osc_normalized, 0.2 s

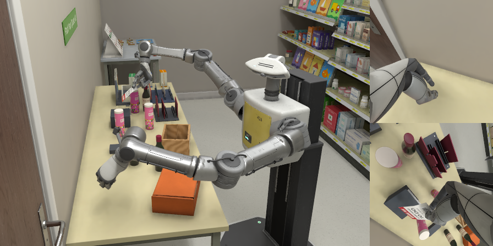R 489 -688 220, 76 26 -60, -65 16 -74, 0, tips 17 40 134, 18 53 135, 7 48 72, -11 45 64. L 816 77 135, -8 -57 -82, -88 -34 32, 5, tips 16 -36 134, 17 -67 137, 7 -47 80, -11 -44 71. Base. Camera 1009 1314 907, -35 -85 -41, -92 38 -1

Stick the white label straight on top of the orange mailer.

[-0.040, 0.010, 0.182, -0.030, -0.074, -0.002, 1.00, 0.000, 0.000, 0.000, 0.000, 0.000, 0.000, 0.000, 0.000, 0.000, 0.000, 0.000, 0.000, 0.000, 0.000, 0.000, 0.000, 0.000, 0.000, 0.91, 0.000, 0.000, 0.000, 0.000, 0.000, 0.000, 0.000, 0.000, 0.000, 0.000, 0.000, 0.000, 0.000, 0.000, 0.000]
